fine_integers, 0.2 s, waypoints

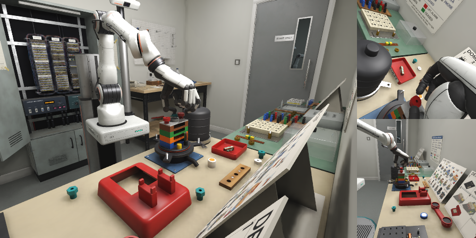R 588 90 172, 2 2 -100, 74 68 3, 16, tips 24 40 155, 25 92 156, 9 62 105, -14 57 94, -30 55 85. Base. Camera 1123 -361 361, -74 61 -29, 63 77 1
58837,8966,17181,12621,28670,411,1556,2384,4029,15469,2474,9225,15622,924,6205,10538,-1399,5683,9364,-3009,5545,8487,0,0,0

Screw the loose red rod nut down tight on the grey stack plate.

58838,8950,17122,8549,30285,521,1538,2391,4036,15469,2471,9214,15613,922,6213,10557,-1408,5675,9312,-3046,5517,8498,1,1,1
